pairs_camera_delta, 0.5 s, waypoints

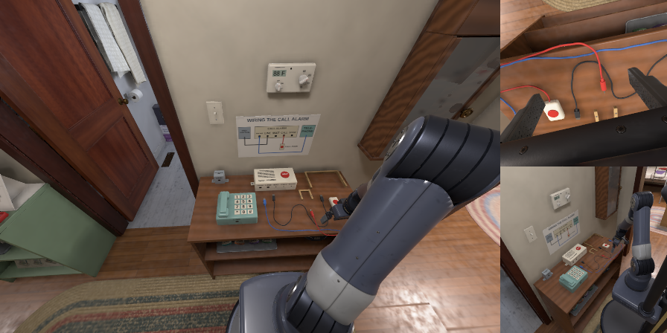R 366 222 707, -3 57 82, -99 11 -11, 110. Base. Head -3 44. Camera 788, 0 -72 -69

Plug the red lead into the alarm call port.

position x=-5 y=-1 z=+7 rotation rx=+0.4 ry=-0.3 rz=+0.0 | base forward=+0 left=+0 turn_left=+0.0
